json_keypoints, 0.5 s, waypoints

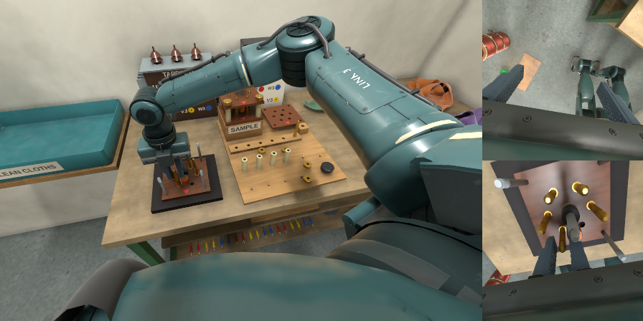R 485 -54 85, -1 1 -100, -28 -96 0, 20. L 332 365 313, 0 0 -100, 0 -100 0, 110. Base. Head -30 48. Camera 98 -40 513, 58 -34 -74, -50 -87 0
{"right": {"points": [485.5, -54.5, 205.3, 490.3, -34.6, 85.4, 479.0, -72.6, 85.2]}, "left": {"points": [331.6, 365.2, 433.3, 331.9, 300.3, 313.3, 331.7, 430.3, 313.3]}, "base": [0.0, 0.0, 0.000], "head": [-0.522, 0.832]}

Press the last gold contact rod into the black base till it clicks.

{"right": {"points": [482.9, -64.1, 250.0, 487.4, -44.2, 130.1, 476.2, -82.2, 129.9]}, "left": {"points": [331.9, 365.4, 432.7, 332.1, 300.3, 312.8, 332.0, 430.3, 312.7]}, "base": [-0.1, -0.1, 0.000]}
